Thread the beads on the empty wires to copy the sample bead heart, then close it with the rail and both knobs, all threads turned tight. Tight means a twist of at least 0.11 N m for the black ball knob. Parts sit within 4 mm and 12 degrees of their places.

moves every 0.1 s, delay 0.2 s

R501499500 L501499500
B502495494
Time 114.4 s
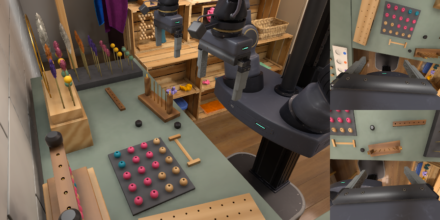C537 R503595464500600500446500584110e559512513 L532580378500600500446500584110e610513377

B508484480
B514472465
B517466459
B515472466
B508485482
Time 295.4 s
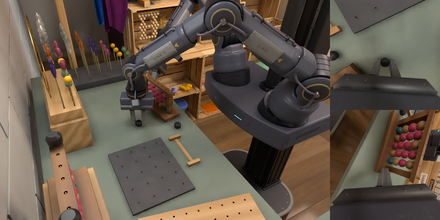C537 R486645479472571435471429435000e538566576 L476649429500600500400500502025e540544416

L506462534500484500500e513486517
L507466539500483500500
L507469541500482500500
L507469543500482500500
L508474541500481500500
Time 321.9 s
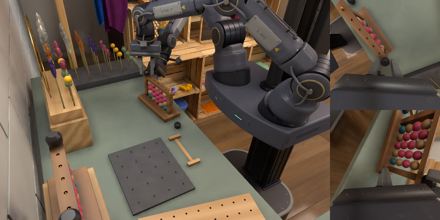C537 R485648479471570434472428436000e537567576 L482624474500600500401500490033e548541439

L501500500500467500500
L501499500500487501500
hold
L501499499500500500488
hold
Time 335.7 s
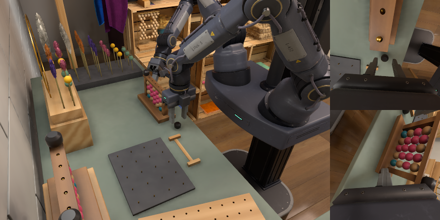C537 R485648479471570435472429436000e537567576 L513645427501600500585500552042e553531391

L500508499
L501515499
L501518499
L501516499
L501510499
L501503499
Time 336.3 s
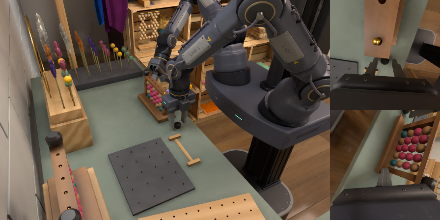C537 R485648479471570435472429436000e537567576 L513652427501600500585499552042e550534392

hold
L500500499500500500480
hold
hold
L501499500
hold
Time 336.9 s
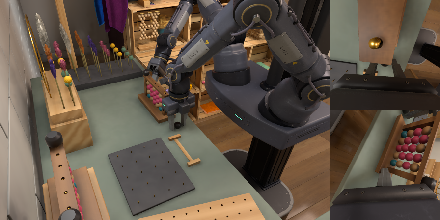C537 R485648479471570435472429436000e537567576 L512653427501600500585499552027e549535392

hold
L501500499500500500496
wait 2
L501484500500500500490
L500468500500499500500
L499461501500493501500
L498465502500486500500
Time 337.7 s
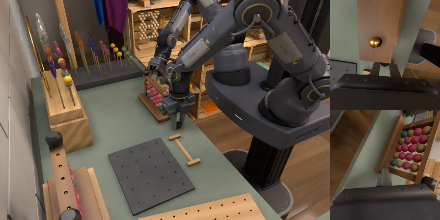C537 R485648479471570435472429436000e536567576 L513649427501600500585500552025e553531391

L498471503500481500500
L497477504500480500500
L497479504500480500500
L497480504500480500500
L497480503500480500500
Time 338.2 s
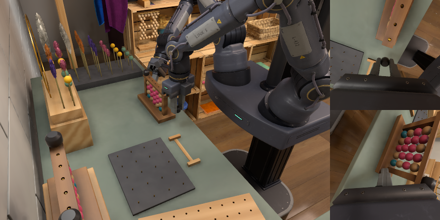C537 R485648479471570435472429436000e537567576 L511633429500600500567500574025e560525393

L497481503500480500500
L497481503500480500500
L497481504500480500500
L497486503500480500500
L497490503500480500500
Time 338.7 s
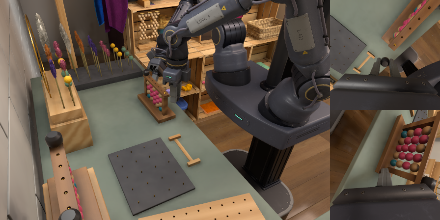C537 R485648479471570435472429436000e536567576 L509623431500600500537500593025e565521396

L497496503500480500500
L497498503500480500500
L497500504500480500500
L497499504500480500500
L497499503500480501500
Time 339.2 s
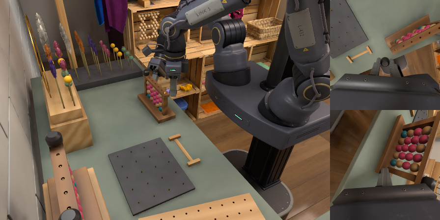C537 R485648479471570435472429436000e536567576 L508620433501600500501500600025e565520401

L497500503500480501500
L497500503500480500500
L497500503501480500500
L498499503501480500500
L497499504500481500500
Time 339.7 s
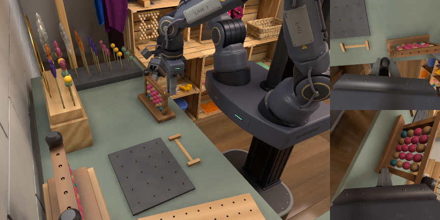C537 R485648479471570435472429436000e536567576 L506619435500600500465500594025e565520405

L497499504500480500500
L497499504500480500500
L498500503500479500500
L497500503500480500500
L497499503500480501500
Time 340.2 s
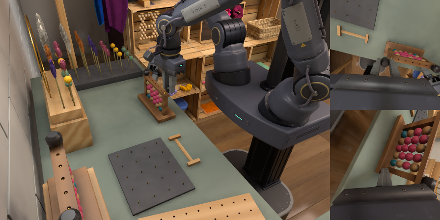C537 R485648479471570435472429436000e536567576 L504619437500600500434500575025e565520410

L497499503500480501500
L497499503500480500500
L497500503500480500500e498503506
L497499504500480500500
L498499503500481500500
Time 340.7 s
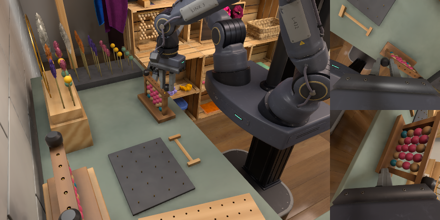C537 R485648479471570435472429436000e537567576 L502619439500600500411500546025e564520414

L498499503500483500500
L499500502500487500500
L499500501500493500500
hold
hold
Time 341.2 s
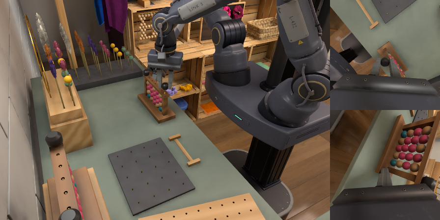C537 R485648479471570435472429436000e537567576 L501619441500600500402500519025e564521417

hold
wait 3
L501504500
L501508500
L501511500
L501509500
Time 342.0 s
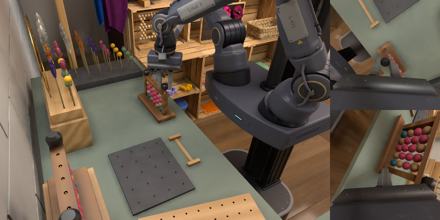C537 R485648479471570435472429436000e537567576 L501621441500600500402500518025e563521418

L500505500
L501502500
hold
hold
L501500500500521500500
L501500500500543500500
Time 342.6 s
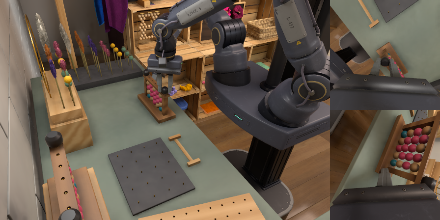C537 R485648479471570435472429436000e537567576 L501623441500600500402500518025e562522418

L501500500501553500500
L501500500501554500500
L500500500500555500500
L500500500500555500500
L500501500500554500500
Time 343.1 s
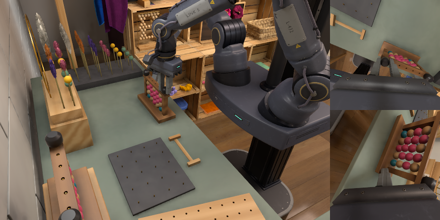C537 R485648479471570435472429436000e537567576 L501623441500600500442500582025e560523410

L500501500500554500500
L500500500500554500500
L500500500501555500500
L500501500501555500500
L500501500500554500500
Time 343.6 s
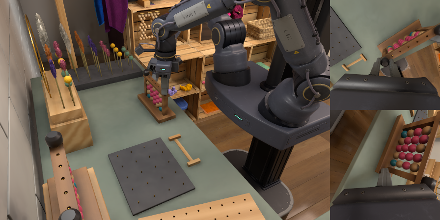C537 R485648479471570435472429436000e537567576 L501623441500600499534501594025e557526402

L500500500500554500500
L500500501501554500500
L500501501501554500500
L500501501501554500500
L501500501500555500500
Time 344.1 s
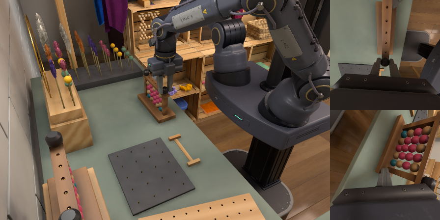C537 R485648479471570435472429436000e537567576 L501623440500600500597500525025e553530394

L501500501500552500510
L501501501501532500509
L501501500501512500500
hold
hold
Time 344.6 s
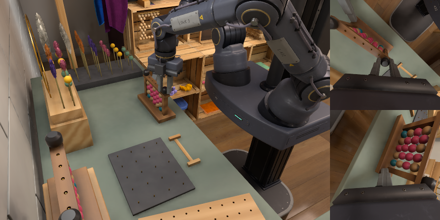C537 R485648479471570435472429436000e537567576 L500623441499600500587500450025e551534389

L501499499500500500500
L501499499500496500500e498502498
L500499500500477500500
L500500500500456500500
L501500500500444500500
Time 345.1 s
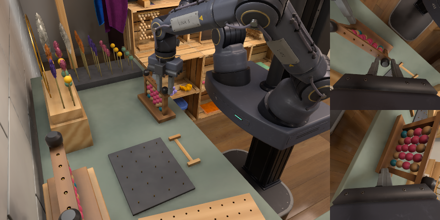C537 R485648479471570435472429436000e537567576 L501624441500600500589500454034e551534389

L501499499500442500500
L501499499500442500500
L500499499500442500500
L500499499500442500500
L501499499500442500500
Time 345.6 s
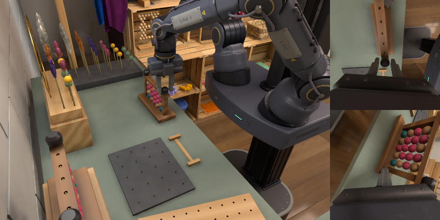C537 R485648479471570435472429436000e537567576 L501624441500600500587500550034e554529397

L501500500500441500500
L501500500500441500500
L500499499500443501500
L501499499500441501500
L501499499500441500500
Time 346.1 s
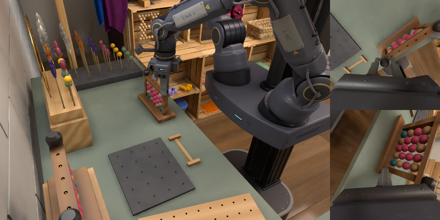C537 R485648479471570435472429436000e537567576 L500624441500600500501500600034e558525406

L501500499500441500500
L500500500500442500500
L501499500500442500500
L501499499500442500500
L501499499500441500500
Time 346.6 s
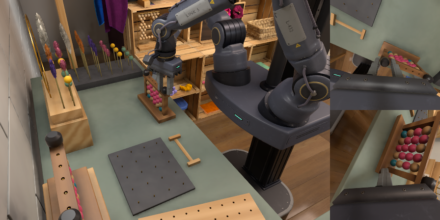C537 R485648479471570435472429436000e537567576 L500623441500600500414500551034e561522416

L500500499500443500500
L500500500500441501500e505500518
L501500500500442501500
L501499499500446500500
L501499499500466500500
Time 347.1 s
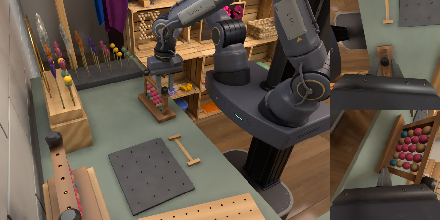C537 R485648479471570435472429436000e536567576 L500623441500600500414500450034e565522426

L500500499500485500500
hold
L500500499500500500487
hold
hold
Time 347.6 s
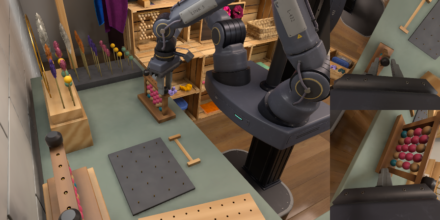C537 R485648479471570435472429436000e537567576 L500623441500600500441500419034e565522430

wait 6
L501499500500500500494
hold
hold
L501500500500524500500
L501500500500547500500
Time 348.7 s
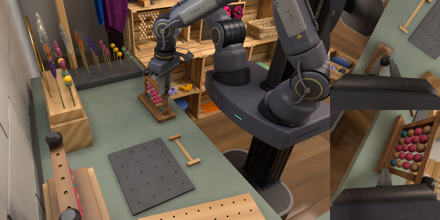C537 R485648479471570435472429436000e537567576 L500623441500600500441500419025e565522430

L501500499501558500500
L501500499501557500500
L501500499500558500500
L500500499500558500500
L500500499500559500500
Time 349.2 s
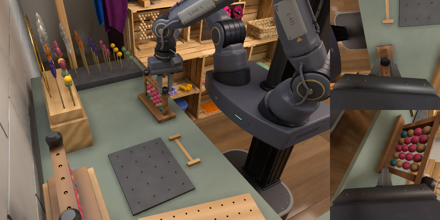C537 R485648479471570435472429436000e537567576 L501623441500600500401500490025e563522420

L500500499500558500500
L500500499500559500500
L500500500500558500500
L500500500500558500500
L500500500500558500500
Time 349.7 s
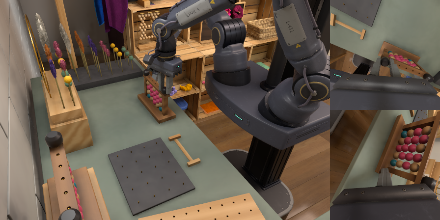C537 R486648479471570435472429436000e537567576 L501623441500600500442500582025e560523410

L500500500500559500500
L500500500500558500500
L500500500500558500500
L500500501500558500500
L500500501500558500500
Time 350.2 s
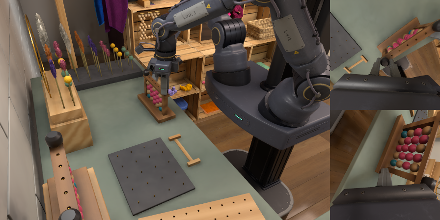C537 R485648479471570435472429436000e537567576 L501623441500600500542500591025e556526401

L501500501501558500500
L501500501501558500500
L501501501500558500500
L501500501500559500500e491514483
L501500501501554500510
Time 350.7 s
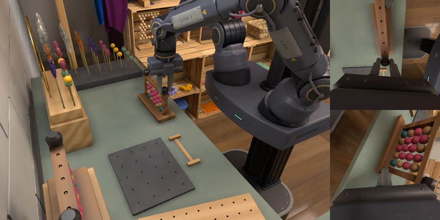C537 R486648479471570435472429436000e537567576 L500623441500600500600500509025e553531393

L501501501501535499508
hold
L501500501501502500500
hold
hold
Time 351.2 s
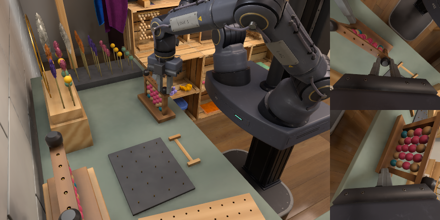C537 R486648479471570435472429436000e537567576 L500623441500600500586500450035e550535388

L502500499500496500500
L501500499500477500500
L501500500500456500500
L501499500500444500500
L501499499500441500500
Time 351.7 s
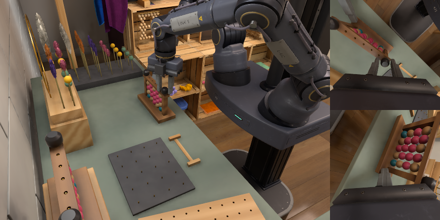C537 R486648479471570435472429436000e537567576 L500623441500600500595500468033e552533390

L501499499500442500500
L501500499500441500500
L500499499500440500500
L500500499500441500500
L500500500500441500500
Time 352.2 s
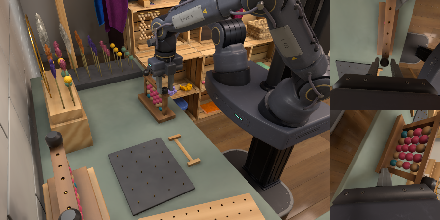C537 R486648479471570435472429436000e537567576 L501623441500600500575500566033e555527399

L501500500500443500500
L501499499500441500500
L501499499500443500500
L501499499500442500500
L500500500500442500500
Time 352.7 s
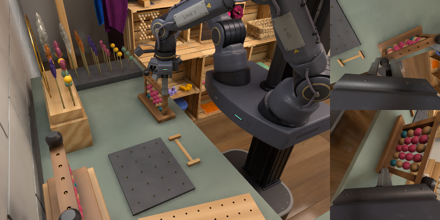C537 R486648479471570435472429436000e537567576 L501623441500600500479500598033e559524408

L500500500500442500500
L501500499500442500500
L501499499500442500500e506498516
L501500499500443500500
L500500499500441500500
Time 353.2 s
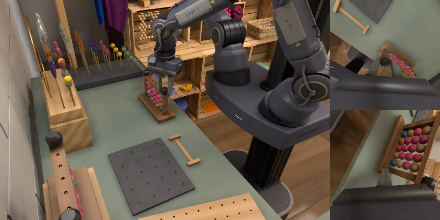C537 R486648479471570435472429436000e537567576 L501623441500600500405500532033e562522418

L501500500500442500500
L501499500500442500500
L501499499500446500500
L500500499499465500500
L501500499499487500500
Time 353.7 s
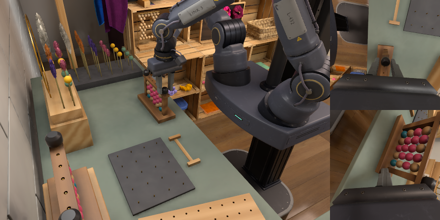C537 R486648479471570435472429436000e537567576 L501623441500600501425501433033e565522428

hold
L501499499500500501488
L500500500
hold
hold
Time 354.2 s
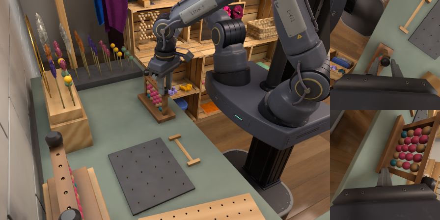C537 R486648479471570435472429436000e537567576 L501623441500600500441500419033e566522430

hold
hold
L501500499501500500494
hold
hold
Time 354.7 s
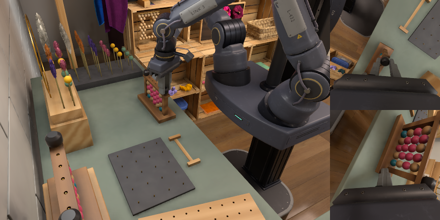C537 R485648479471570435472429436000e537567576 L500623441500600500441500419025e566522430

hold
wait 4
L501501499500523500500
L501501499500547500500
L501501499500558499500
L501501499500559500500
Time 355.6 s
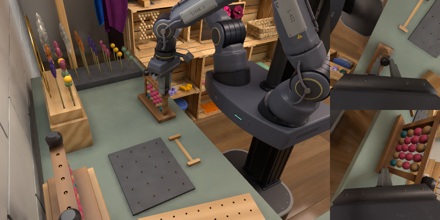C537 R485648479471570435472429436000e537567576 L500623441500600500426500433025e565522427

L500501499500558500500
L500501498500558500500
L500500498500559500500
L499500498500558500500
L499500499500560500500
